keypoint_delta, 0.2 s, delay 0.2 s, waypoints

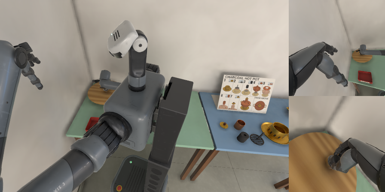R -298 824 982, 1 100 0, -25 0 97, 26, tips 17 25 123, 25 68 125, 6 67 124, -13 40 61. L -354 297 414, 11 94 31, 50 21 -84, 96, tips 17 13 122, 29 -106 123, 6 -107 125, -18 -107 121. Base. Camera 1678, 3 68 73, 100 -5 0

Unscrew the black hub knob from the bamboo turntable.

R500500501518500531483501466t502520495i499490498m500492498r500501497 L500500501499501499499501499t500500500
